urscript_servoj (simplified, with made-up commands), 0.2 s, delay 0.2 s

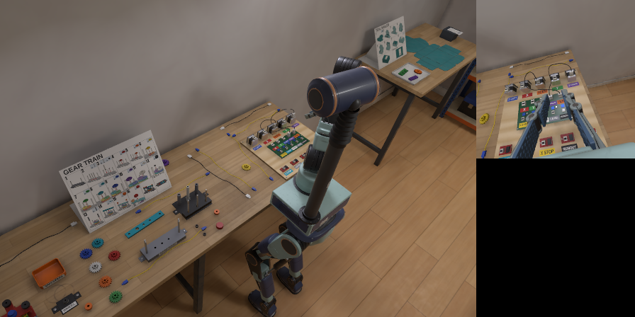R joints 58 26 -17 119 73 51 -130, 352 -390 211, 68 3 -73, 4 -100 0, 32. Torso joints 393. Base. Camera -468 1003 1384, 48 -52 -71, -66 -75 9
servoj([1.0036, 0.4581, -0.2893, 2.0703, 1.2658, 0.8937, -2.2770])
rq_move(196)
set_torso([0.393])
set_base([0.000, 0.000, 0.0000])

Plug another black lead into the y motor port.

servoj([0.8220, 0.3610, -0.3071, 1.8952, 0.8599, 1.0022, -1.9474])
set_base([0.000, 0.000, -0.0002])
